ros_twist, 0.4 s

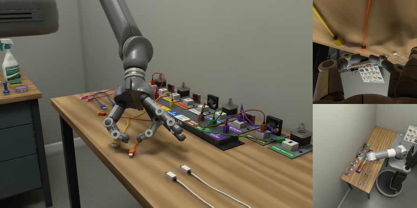R 303 -130 36, -41 -53 -75, 69 -71 12, 19, tips 0 -22 158, 30 125 157, 0 20 161, -30 124 157. Base. Camera -84 -749 378, 57 76 -31, 80 -60 -1

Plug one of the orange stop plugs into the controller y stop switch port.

twist: {linear: {x: 0.004, y: 0.005, z: -0.059}, angular: {x: -0.04, y: 0.02, z: -0.01}}
gripper: {position: 0.019}
thumb: {thumb_x: 0.000, thumb_y: 0.000, thumb_z: 0.000}
index: {index_x: 0.000, index_y: 0.000, index_z: 0.000}
middle: {middle_x: 0.000, middle_y: 0.000, middle_z: 0.000}
ring: {ring_x: 0.000, ring_y: 0.000, ring_z: 0.000}
cmd_vel: {linear: {x: 0.000, y: 0.000}, angular: {z: 0.000}}
